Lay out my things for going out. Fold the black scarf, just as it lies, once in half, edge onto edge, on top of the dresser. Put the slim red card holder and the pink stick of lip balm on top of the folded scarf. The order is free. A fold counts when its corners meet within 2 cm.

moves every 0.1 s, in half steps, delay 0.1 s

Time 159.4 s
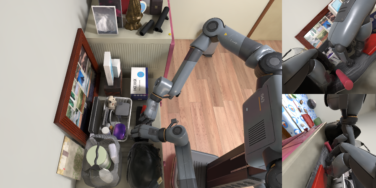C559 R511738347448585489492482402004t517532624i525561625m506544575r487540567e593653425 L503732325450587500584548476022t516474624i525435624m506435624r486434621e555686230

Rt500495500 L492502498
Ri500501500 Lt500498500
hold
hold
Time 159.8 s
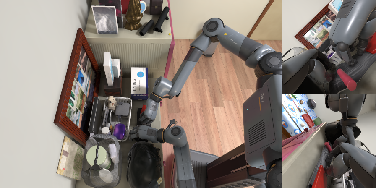C559 R511738347448584489492482402005t516531623i525561625m506544575r487540567e593653425 L502732324450587500584548476020t517471624i525435624m506435624r486434621e555685229

Rt501499500i500497499
Rt501508498i499490497m500500498r500500498
Rt502516495i499483493m500500497r500500497 L500502504
Rt503522492i498478490m500500497 L499502506t500501499
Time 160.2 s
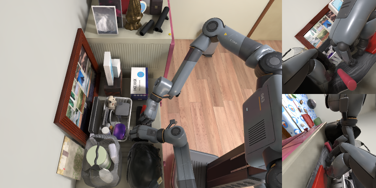C559 R511738347448585489492482402000t517534622i524557624m506544574r487540566e593653425 L502732324450587500584548476019t517471624i525435624m506435624r486434621e555686229

Rt502515495i499485493m500500497r500500497
Rt502507498i500492497m500500497r500500497 Lt500501500
Rt502504499i499495498m500500497r500500497
Rt502500500i500499500m500500497r500500497
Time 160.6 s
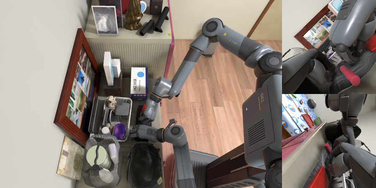C559 R511738347448585489491482402000t516542620i524550621m506544570r487540562e593654425 L502732325450587500584548476020t517471623i525435624m506435624r486434621e555686230

Rt502498501i500500501m500500497r500500497
Rt501497502i500502502m500500497
Rt501497502i500503502r500501499
Rm500501500
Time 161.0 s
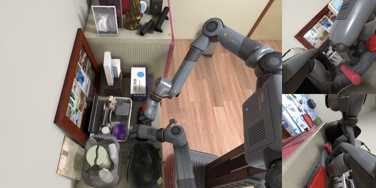C559 R511738347448585489491482402000t516539622i524551623m506544566r487540559e593653425 L502732325450587500584548476020t517471624i525435624m506435624r486434621e555686230

Rm500500502r500501502
Rt501498501m500500503r500500503
Rm500500503r500500503
Ri500503502m500500503r500499503
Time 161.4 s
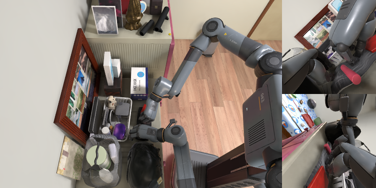C559 R511738347448585489491482402000t516539622i524551623m506544568r487541561e593653425 L502732325450587500584548476020t517471624i525435624m506435624r486434621e555686230

Rt500497501m500500503 L498504499
Rr500500502 L498508499
Rt500498501m500500502 L499510502
Rt501499501r500500501 L499508502
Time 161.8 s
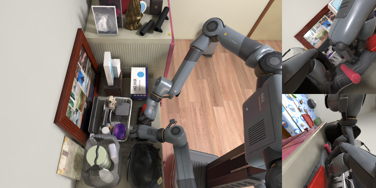C559 R511738347448585489492482402000t516538623i524551624m506544571r487541564e593653425 L502733325450587500584548476019t517471624i525435624m506435624r486434621e555686230

R498504504t501497500i501506501m500500501r500500501 L498506499
R498502504t501496500i501507501m500500502r500500502 L498502499
R497500501t500490500i501513501m500500503r500500502 L498490499t501502500
R497498501t500490501i501513501m500500502 L498476499
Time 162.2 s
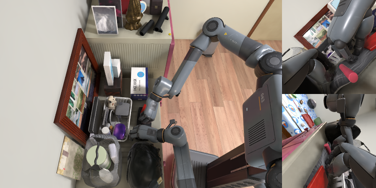C559 R511738348448585490491483402000t517538622i524553623m506544573r487541565e593653425 L502733325450587500584548476018t516470623i525435624m506435624r486434621e555686230

R499498502t500489502i501513502 L502466501
Rt500492501i501509501 L510456503498502499500e490480497
Rt500494501i500506501 L523444508498506492500e487474495
R500498500 L535434512495508488500e487472495
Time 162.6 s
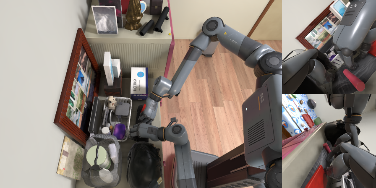C559 R511737348448585490491483402010t517528623i525566625m506544575r487541566e593652425 L503725325451587500584547474021t517472623i525435624m506435624r486434621e553682228

R500490500t501503500i500499500 L541432513494510486500t500499500e487472500
R500480500t501514497i499488497m500500498r500500498 L540434515496510486500e486472501
R500472500t502525492i498478492m500500497r500500497 L531452510497506489500
R505466503t503526490i498477490m500500497r500500497 L520468506497504494500
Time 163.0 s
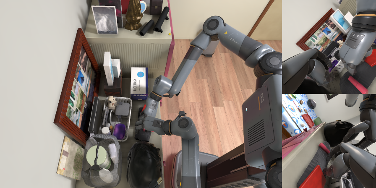C559 R511735348448585490491483402001t517535622i525560623m506544574r487541565e593649425 L512711328460592501587538467020t517471623i525435624m506435624r486434621e551677228

R521460511t500489503i501509503m500500502r500500502
R536454522t500485504 L502496501
R548450528
R555448532i500504501
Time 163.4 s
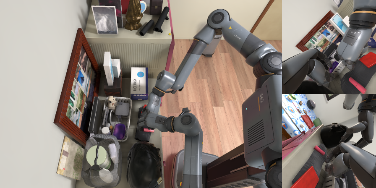C559 R516725351448585490491483402005t517532623i525562624m506544575r487541566e601640429 L514709329462593500587536466020t517471623i525435624m506435624r486434621e550676229

R557448533
R553452528
R539466521
R525478513
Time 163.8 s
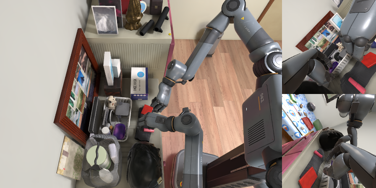C559 R527715358447584490491482402009t517529623i525564625m506544575r487541566e612627432 L514709329462592500587536466020t517471623i525435624m506435624r486434621e550676229

R511492506
R502498501
hold
hold
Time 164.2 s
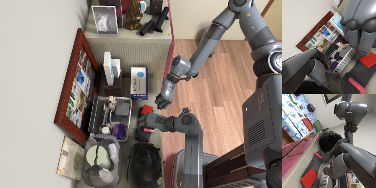C559 R530713359448585489491483402009t517529623i525564625m506544575r487541566e614625431 L514709329462592500587536466020t517471623i525435624m506435624r486434621e550676229

hold
hold
L503498499
L504498497
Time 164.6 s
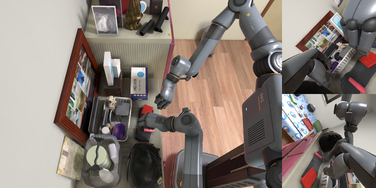C559 R530713359448585489492483402009t517529623i525564625m506544575r487541566e613625431 L514709329462592500587536466020t517471623i525435624m506435624r486434621e550676229

hold
hold
R493510501500508500500i500501500 L503486499499500497500t499501500i500499500m500499500
R486520501502514501500t500499500 L504472497500502496500t499503500i500497500m500498500r500498500
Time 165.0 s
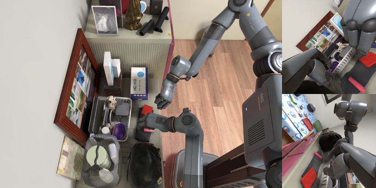C559 R529713359448585490491483402009t517529623i525564625m506544575r487541566e614627432 L514708328462593500587535466020t517471623i525435624m506435624r486434621e550676228

R482528504502518501500 L506460497499504493500
R480526507501520503500 L506454497498504492500t500502500
R479526509503522504500 L507452495498502492500m500499500
R476530507503526504500e509588505 L507442488500504491500t500502500i500498500m500497500r500498500e496464486
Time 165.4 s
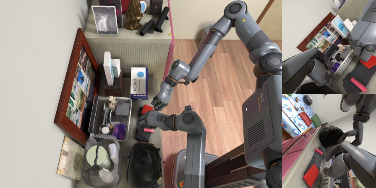C559 R526718360447585497480484403010t517528623i525565625m506544575r487541566e616642436 L516701328466594500588531463025t516474623i525432624m506433624r486433621e550673227

R469538506503530504500e502594496 L507424474500508487500
R467546507503532504500t500499500 L500422450501512485500t500502500r500498500
R472548505503528504500 L493442424506516485500
R483540502503520504500 L490464417507516488500r500499500e569488405
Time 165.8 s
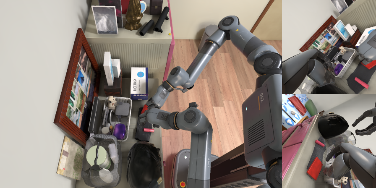C559 R520726363446584511460486410011t517528623i525565625m506544575r487541566e617661435 L517687322475597502588524458028t516475623i526430624m506430624r485431621e551664220

R492528498 L492478426506514492500e569558439
R499520497 L491488436506512494500e563602472
R500518500 L486492433506510494500e565586476
R497518501500498500500 L481488422508512493500e575540458
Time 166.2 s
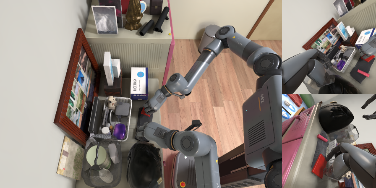C559 R518734363446583517452486413011t517527623i525565625m506544575r487541566e617672433 L516681304483598510584520449029t517476623i526430624m506430624r485430621e569676205

R497514496500494500500 L478486409509514491500e578510449
R498508490500492500500 L480486405508514493500e569506460
R498504490501490498500 L485486415508512493500
R497504489501488498500i500502501 L487490439506510494500
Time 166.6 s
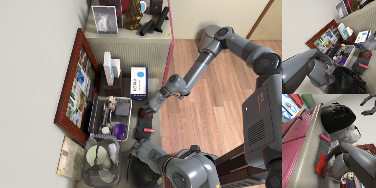C559 R517736362445583514456486411011t516527623i525564624m506544575r487541566e615671432 L512678286490598518579519442029t517476623i526430624m506430624r485430621e584679197

R495504493500488500500 L490494468502506496500
R494502494500490500500i500502501 L492498489
R496496495501492498500t501500501
R499484497 L500500500500500500500
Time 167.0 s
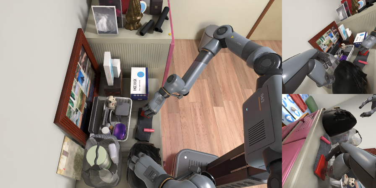C559 R516735360444582511462486408012t516527623i525565625m506544575r487541566e613669432 L511677279493598521577519439029t517476623i526430624m506430624r485430621e587679196

R501472494i500501500
R506464485
R510462478i500499500
R509466475
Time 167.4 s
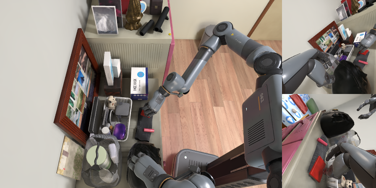C559 R517729358445583510464487408012t517527624i525567625m506544575r487541566e612663433 L511677279493598521577519439029t517476623i526430624m506430624r485430621e587680196

R507476479
R505486487t500500499 L499500502
hold
hold
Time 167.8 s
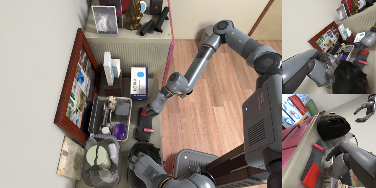C559 R518725354445583510464487408011t517527624i525565625m506544575r487541566e611662433 L511677279493598521577519439029t517476623i526430624m506430624r485430621e587680196

hold
R501502489499496502500i500501499
R503504477499492502500t499499500
R504506459499486502500i500502500
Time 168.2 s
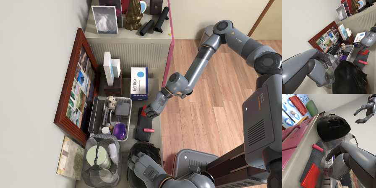C559 R518725352444583508466486407012t517527623i525566624m506544575r487541566e610663433 L511677280493598521577519439029t517476623i526430624m506430624r485430621e587680196

R504506446498482504500t500498500i500502500
R505508439498480504500
R505508439498480504500t500498500i500502500
R503516452499484502500
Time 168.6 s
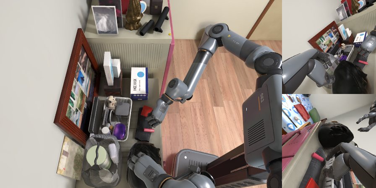C559 R519726341442581500478485404015t517525623i525568625m506544575r487541566e606665430 L511677279493598521577519439029t517476623i526430624m506430624r485430621e587680196

R502524467499488502500
R501526482
R498526495
R497524501
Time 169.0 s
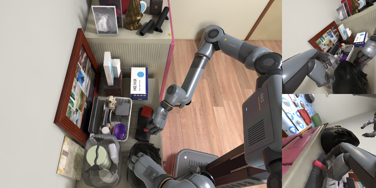C559 R519732334441581495486484402016t517524623i526569625m506544575r487541566e602670427 L511677279493598521577519439029t517476623i526430624m506430624r485430621e587680196

R499524502
R500522500
R498520499
hold
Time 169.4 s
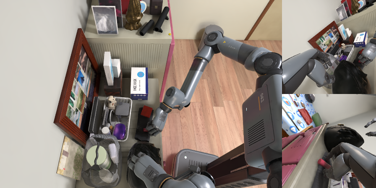C559 R519737334441581495486484402016t517524623i526569625m506544575r487541566e602674425 L511677279493598521577519439029t517476623i526430624m506430624r485430621e587680196

hold
hold
hold
hold
R500504500t500502500i500498500
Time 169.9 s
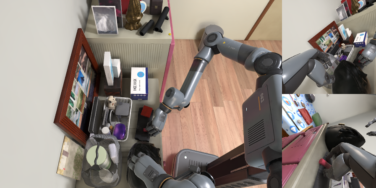C559 R519737334441581495486484402016t517524623i526569625m506544575r487541566e602674425 L511677279493598521577519439029t517476623i526430624m506430624r485430621e587680196

R500506500
R500506500t501507499i500494499m500500498r500500498
Rt501504500i500496500m500500499r500499500
Ri500496500m500500501
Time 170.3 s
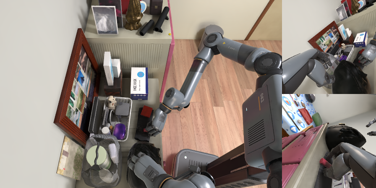C559 R519738334441581495486484402009t517528623i525564624m506544574r487540565e602675425 L511677279493598521577519439029t517476623i526430624m506430624r485430621e587680196

Rt500499500i500501500m500500501r500500501
Rt501504499i500496499m500500499r500500499
Rt500499500i500501500m500500499r500500501
Rt501503500i500497500r500501500
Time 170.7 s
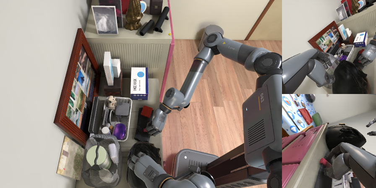C559 R519738334441581495486484402007t517529623i525562624m506544574r487540566e602675425 L511677279493598521577519439029t517476623i526430624m506430624r485430621e587680196

R500500500t501506499i500494499m500500497r500501498
Rt501509498i499491497r500500497
Rt501509498i499492497m500500497r500500497
Rm500500497r500500497
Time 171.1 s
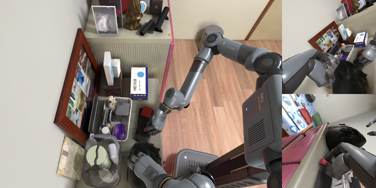C559 R519738334441581495486484402004t516531623i525559624m506544571r487541564e602675425 L511677279493598521577519439029t517476623i526430624m506430624r485430621e587680196

Rm500500497r500500497
Rm500500497r500500497
Rm500500497r500500497
Ri499493498m500500497
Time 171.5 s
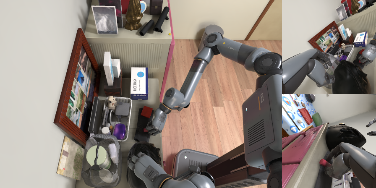C559 R519738334441581495486484402004t516532623i525559624m506544567r487541560e602675425 L511677279493598521577519439029t517476623i526430624m506430624r485430621e587680196

R500498500m500500497r500501497
R498488499
R498478499
R496472498t502508498i499492498m500501499r500501499
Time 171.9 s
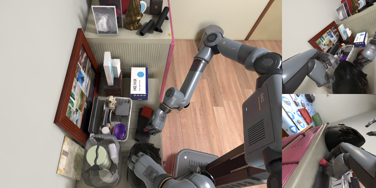C559 R518736334441581495485484402004t516532623i525559624m506544564r487542557e602673426 L511677279493598521577519439029t517476623i526430624m506430624r485430621e587680196

R494472494
R489480483
R486488472
R484496471
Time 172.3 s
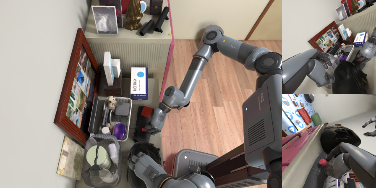C559 R516732331441581495486484402004t516532623i525559624m506545564r486543556e598671424 L511677280493598521577519439029t517476623i526430624m506430624r485430621e587680196

R486498475
R492498485
R498498495
hold
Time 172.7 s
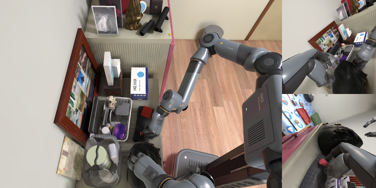C559 R514731327441581495486484402004t516532623i525559624m506545564r486543556e595672422 L511677279493598521577519439029t517476623i526430624m506430624r485430621e587680196

hold
hold
R495502493
R490506485
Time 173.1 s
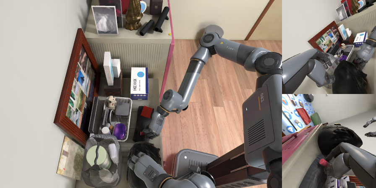C559 R514731327441581495485484402004t516532623i525559624m506545564r486543556e595672421 L511677280493598521577519439029t517476623i526430624m506430624r485430621e587680196

R489508487
R490510493
R494512499
R496514500
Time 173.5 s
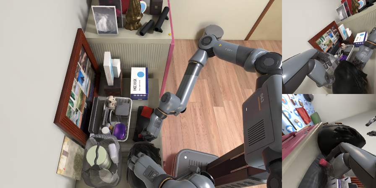C559 R512734325441581495486484402004t516532623i525559624m506545564r486543556e593674419 L511677279493598521577519439029t517476623i526430624m506430624r485430621e587680196

R496514500
R496512500
R496512500
R496510500t502509498i499491497
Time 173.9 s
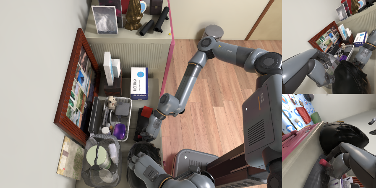C559 R511737325441581495485484402004t516532623i525559624m506545564r486543556e593676418 L511677279493598521577519439029t517476623i526430624m506430624r485430621e587680196

R498506499
hold
Rt502505499i500496498m500499502r500499502
R499502502t502499500i500503500m500500506r500498506
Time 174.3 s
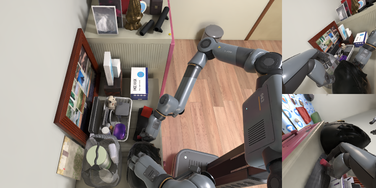C559 R511737325441581495486484402004t515532623i525559624m506545564r487542557e593676418 L511677279493598521577519439029t517476623i526430624m506430624r485430621e587680196

Rt502494501i501507501m500499510r500499507
Rt502493501i501507501m500500509r500500507
Rt501493501i501507501r500500505
Rt501494500m500500502r500499503
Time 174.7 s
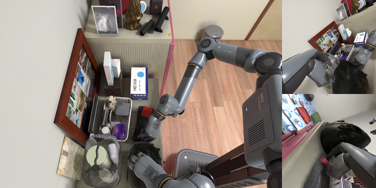C559 R511737325441581495486484402010t517529623i525565625m506544574r487541564e593676418 L511677279493598521577519439029t517476623i526430624m506430624r485430621e587680196

Rt501494501
Ri500502500
Rt501495501
hold
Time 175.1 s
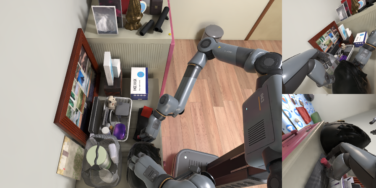C559 R511737325441581495486484402015t517525624i525569625m506544575r487540567e593676418 L511677279493598521577519439029t517476623i526430624m506430624r485430621e587680196

Ri500500499
hold
hold
Rt501502500i500498500
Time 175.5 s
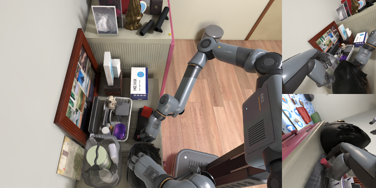C559 R511737325441581495486484402015t517525624i525569624m506544575r487540567e593676418 L511677279493598521577519439029t517476623i526430624m506430624r485430621e587680196

Rt501507499i500494499m500500498r500500498
Rt501511498i499490498m500500497r500500497
Rm500500497r500500497
Rm500500497r500500497
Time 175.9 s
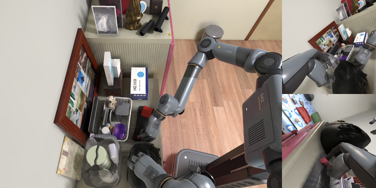C559 R511737325441581495485484402005t517531623i525562623m506544573r487540564e593676418 L511677280493598521577519439029t517476623i526430624m506430624r485430621e587680196

Rt501500500i500501501m500500497r500500497
Rt500496501i500504502m500500497r500500497
Rt500497501i500503501m500500499r500501500
R500500500m500500501r500501502
